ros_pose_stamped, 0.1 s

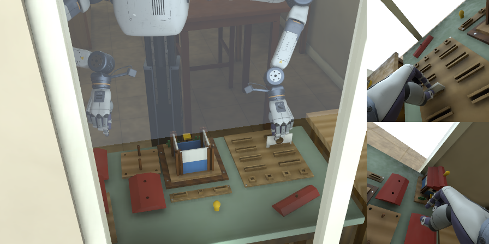R 548 -108 200, 0 0 -100, 100 0 0, 11, tips 15 28 125, 15 65 125, 6 43 74, -10 40 66, -21 39 59. L 376 475 48, 0 0 -100, -97 -25 0, 0, tips 17 -38 124, 17 -55 124, 6 -43 74, -10 -40 66, -22 -39 60. Base. Camera 1729 257 1066, -81 -8 -57, -6 100 -4
right_pose: {position: {x: 0.5476, y: -0.1075, z: 0.2001}, orientation: {x: -0.708, y: -0.706, z: 0.000, w: 0.000}}
right_gripper: {position: 0.0112}
right_thumb: {thumb_x: 0.0154, thumb_y: 0.0281, thumb_z: 0.1246}
right_index: {index_x: 0.0151, index_y: 0.0651, index_z: 0.1254}
right_middle: {middle_x: 0.0064, middle_y: 0.0434, middle_z: 0.0737}
right_ring: {ring_x: -0.0096, ring_y: 0.0401, ring_z: 0.0658}
right_little: {little_x: -0.0211, little_y: 0.0385, little_z: 0.0594}
left_pose: {position: {x: 0.3765, y: 0.4751, z: 0.0479}, orientation: {x: 0.790, y: -0.614, z: 0.001, w: 0.001}}
left_gripper: {position: 0.0000}
left_thumb: {thumb_x: 0.0168, thumb_y: -0.0378, thumb_z: 0.1238}
left_index: {index_x: 0.0172, index_y: -0.0552, index_z: 0.1237}
left_middle: {middle_x: 0.0062, middle_y: -0.0434, middle_z: 0.0739}
left_ring: {ring_x: -0.0099, ring_y: -0.0402, ring_z: 0.0659}
left_little: {little_x: -0.0217, little_y: -0.0389, little_z: 0.0599}
base: {forward: 0.0000, left: 0.0000, turn_left: 0.000}

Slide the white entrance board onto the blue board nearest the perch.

right_pose: {position: {x: 0.5476, y: -0.1075, z: 0.1999}, orientation: {x: -0.708, y: -0.706, z: 0.000, w: 0.000}}
right_gripper: {position: 0.0110}
right_thumb: {thumb_x: 0.0153, thumb_y: 0.0282, thumb_z: 0.1246}
right_index: {index_x: 0.0153, index_y: 0.0649, index_z: 0.1254}
right_middle: {middle_x: 0.0063, middle_y: 0.0435, middle_z: 0.0734}
right_ring: {ring_x: -0.0096, ring_y: 0.0401, ring_z: 0.0659}
right_little: {little_x: -0.0206, little_y: 0.0386, little_z: 0.0586}
left_pose: {position: {x: 0.3765, y: 0.4751, z: 0.0480}, orientation: {x: 0.790, y: -0.614, z: 0.001, w: 0.001}}
left_thumb: {thumb_x: 0.0195, thumb_y: -0.0442, thumb_z: 0.1219}
left_index: {index_x: 0.0182, index_y: -0.0502, index_z: 0.1227}
left_ring: {ring_x: -0.0103, ring_y: -0.0400, ring_z: 0.0665}
left_little: {little_x: -0.0215, little_y: -0.0389, little_z: 0.0600}
